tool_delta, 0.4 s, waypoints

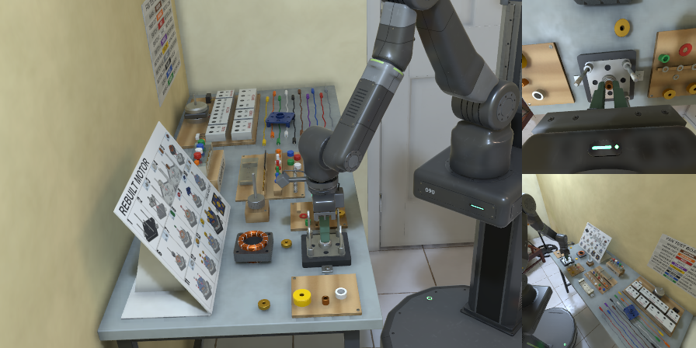R 76 776 1126, 0 100 0, 3 0 100, 14. Base. Camera 826, -4 47 88, 100 9 0

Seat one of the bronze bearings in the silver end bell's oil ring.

R500500511500500500494 B500500500
